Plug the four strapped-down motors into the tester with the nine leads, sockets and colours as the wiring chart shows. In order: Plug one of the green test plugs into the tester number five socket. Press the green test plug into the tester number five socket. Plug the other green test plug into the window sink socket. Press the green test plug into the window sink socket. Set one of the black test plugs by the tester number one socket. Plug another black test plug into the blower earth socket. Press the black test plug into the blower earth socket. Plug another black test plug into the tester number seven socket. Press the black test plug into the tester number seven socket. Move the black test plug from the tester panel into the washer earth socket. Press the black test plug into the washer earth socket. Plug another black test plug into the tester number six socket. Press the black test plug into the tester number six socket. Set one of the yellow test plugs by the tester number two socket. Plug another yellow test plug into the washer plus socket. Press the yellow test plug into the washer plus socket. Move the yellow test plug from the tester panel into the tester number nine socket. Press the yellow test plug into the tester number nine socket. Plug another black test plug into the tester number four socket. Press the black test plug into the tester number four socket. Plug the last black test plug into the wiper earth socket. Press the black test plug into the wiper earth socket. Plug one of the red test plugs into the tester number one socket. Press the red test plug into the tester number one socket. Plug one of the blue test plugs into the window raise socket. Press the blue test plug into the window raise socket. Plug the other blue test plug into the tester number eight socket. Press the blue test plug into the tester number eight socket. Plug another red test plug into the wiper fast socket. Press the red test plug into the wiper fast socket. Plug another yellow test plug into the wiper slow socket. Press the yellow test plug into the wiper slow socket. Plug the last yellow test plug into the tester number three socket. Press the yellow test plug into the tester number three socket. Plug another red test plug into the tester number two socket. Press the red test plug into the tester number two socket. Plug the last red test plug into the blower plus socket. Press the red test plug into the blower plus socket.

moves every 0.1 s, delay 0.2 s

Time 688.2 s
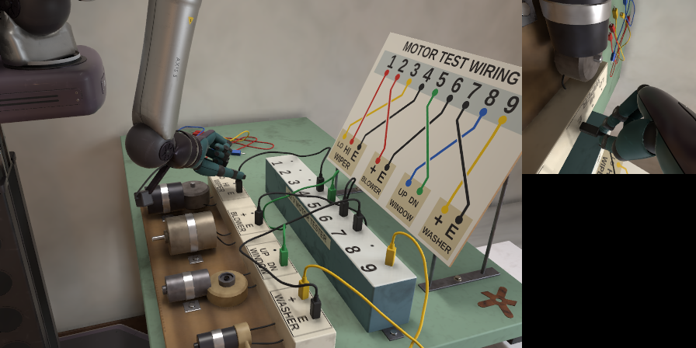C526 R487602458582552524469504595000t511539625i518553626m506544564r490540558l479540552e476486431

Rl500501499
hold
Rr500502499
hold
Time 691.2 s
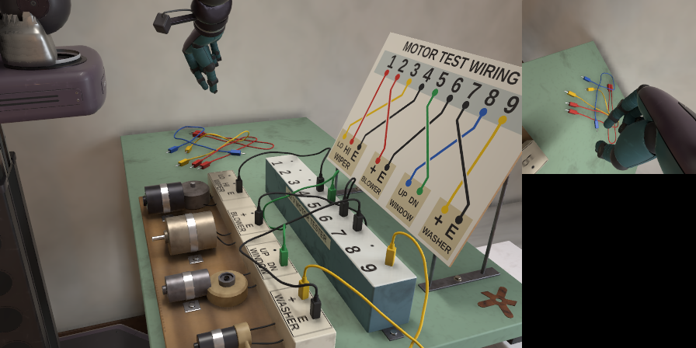C526 R471564493517598510441502580009t515530624i515565626m506544574r490540566l478539559e433441477

R495523551486492518500
R495533545486492518500
R496540539486492518500
R497548530485493517500
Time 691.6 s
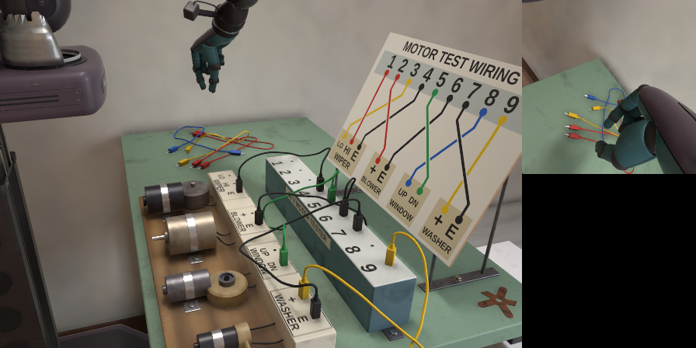C526 R469572511495600494433501574009t515530624i515565626m506544574r490540566l478539559e442449492

R498552524485493516500
R499555518484493516500
R499556515484492515500
R499557512483492515500
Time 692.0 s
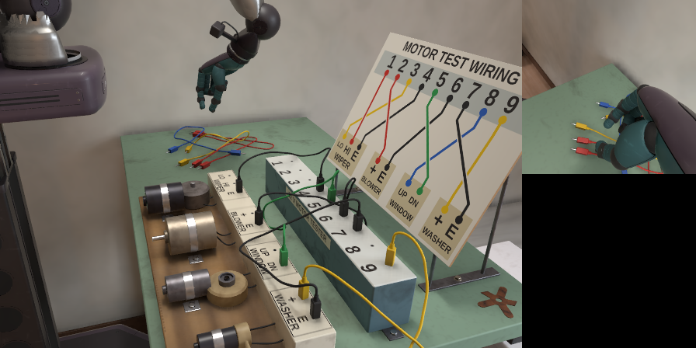C526 R467589520477594474427500568009t515530624i515565626m506544574r490540566l478539559e454468508

R499556511484492514500
R499551508485493512500
R500543505487495510500
R499528502491497506500
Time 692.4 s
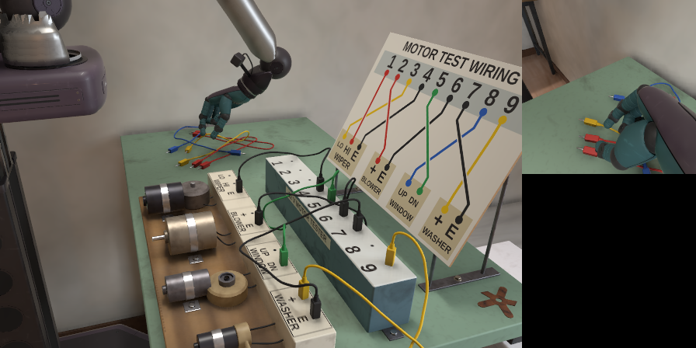C526 R467607523465582454421500561009t515530624i515565626m506544574r490540566l478539559e461494520

R499514500
hold
hold
hold
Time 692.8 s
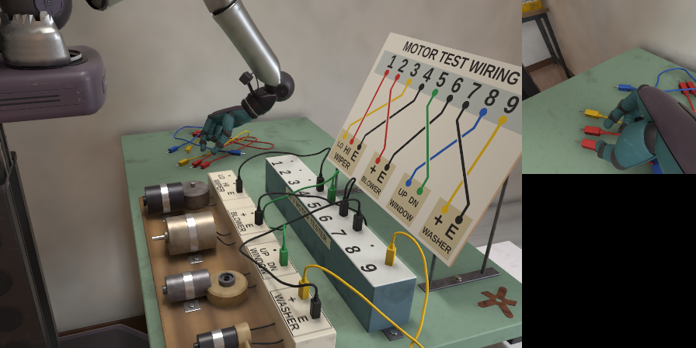C526 R467614524462575447419500559009t515530624i515565626m506544574r490540566l478539559e463505523

hold
hold
R500499499
R501499498
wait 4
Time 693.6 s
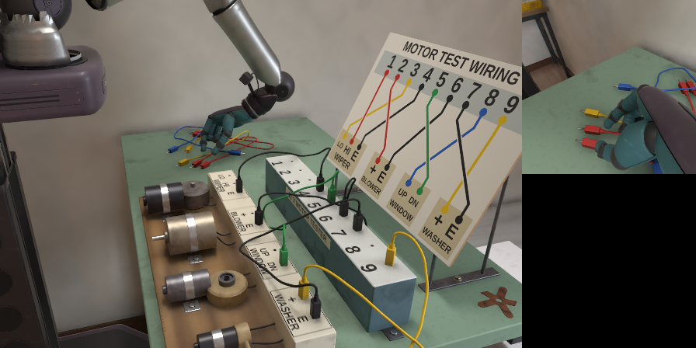C526 R467614523462576447419501559009t515530624i515565626m506544574r490540566l478539559e463505523

R487505497501497500500t500501500i500499499e498498501
R476510495502494499500
R473515493503493499500
R479517493502494499500
R488517495502496499500
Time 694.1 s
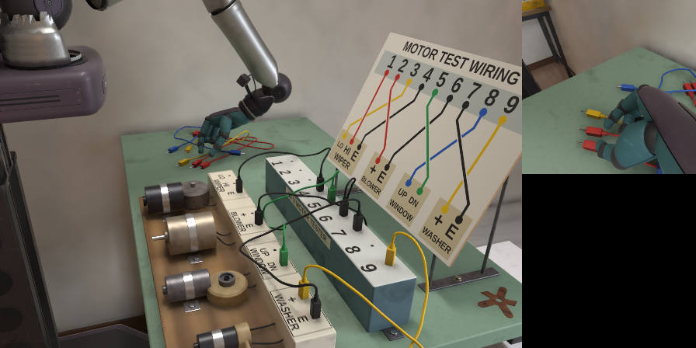C526 R463616522464576446417500555008t515530624i515563625m506544574r490540566l478539559e461505524

R493516496
R498510498
hold
Rt498505498i500496499
